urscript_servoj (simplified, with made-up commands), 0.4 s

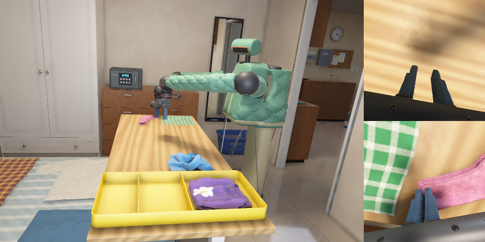R joints 84 42 -94 112 -100 81 -49, 719 -111 15, 6 3 -100, 87 49 7, 4. L joints 110 62 -112 114 96 -82 50, 700 347 138, 0 1 -100, 1 100 1, 26. Torso joints 622. Base. Camera 855 1827 546, -17 -95 -28, -99 16 7
right: servoj([1.4637, 0.7266, -1.6390, 1.9461, -1.7511, 1.4166, -0.8542])
right: rq_move(245)
left: servoj([1.9152, 1.0762, -1.9535, 1.9938, 1.6746, -1.4341, 0.8709])
left: rq_move(194)
set_torso([0.622])
set_base([0.000, 0.000, 0.0000])

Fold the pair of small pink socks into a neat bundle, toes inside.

right: servoj([1.4616, 0.7194, -1.6394, 1.9351, -1.7519, 1.4150, -0.8583])
right: rq_move(242)
set_base([0.000, 0.000, 0.0003])
